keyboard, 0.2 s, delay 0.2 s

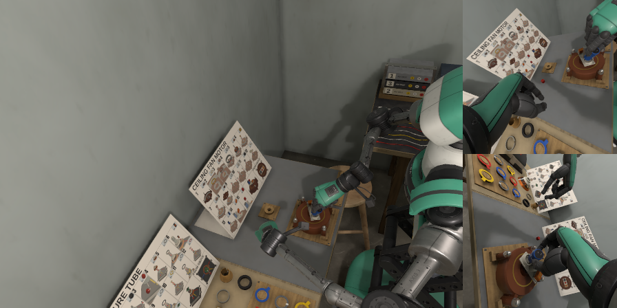R 184 1095 778, -25 95 20, -91 -15 -40, 11, tips 15 29 124, 15 66 125, 7 44 64, -10 41 57, -22 41 52. L 16 1058 632, 18 98 6, 33 0 -95, 0, tips 15 -37 124, 16 -57 125, 6 -44 74, -10 -40 66, -21 -39 60. Base. Camera 1235, -9 70 71, 99 13 0

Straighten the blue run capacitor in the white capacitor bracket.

R> a3 w4 k6 l5 x11 ring -1 1 -1
